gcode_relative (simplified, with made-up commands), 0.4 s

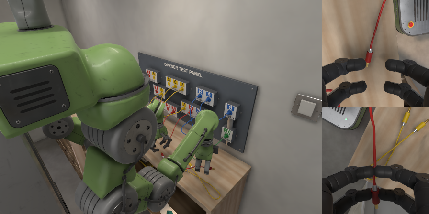R 443 -147 135, 0 -1 -100, 86 51 -1, 0, tips 18 -8 130, 18 5 130, -18 11 129, -18 -12 130. L 434 140 69, 0 0 -100, -98 21 0, 24, tips 18 20 131, 18 -20 130, -18 -20 130, -18 20 131. Base. Camera -51 -495 805, 54 67 -51, 76 -65 -6

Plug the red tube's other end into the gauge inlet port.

T2 G91 G1 X4.5 Y-20.3 Z-54.9 A0.2 B0.0 C-9.7 S25.0
